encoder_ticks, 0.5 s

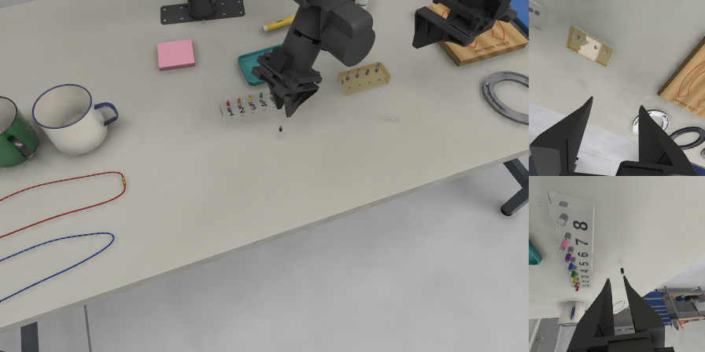R joints 27 27 85 65 121 82, 436 -166 60, 27 -43 -86, 83 56 -2, 22. L joints 27 22 75 79 91 53, 366 108 129, 6 -1 -100, -44 90 -3, 75. Camera 895 -267 607, -51 6 -86, 15 99 -1
2351,2357,3016,2785,3419,2975,22,2357,2303,2906,2945,3087,2656,75

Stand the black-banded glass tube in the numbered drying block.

2347,2452,2892,2911,3459,3193,22,2357,2303,2906,2945,3087,2656,75
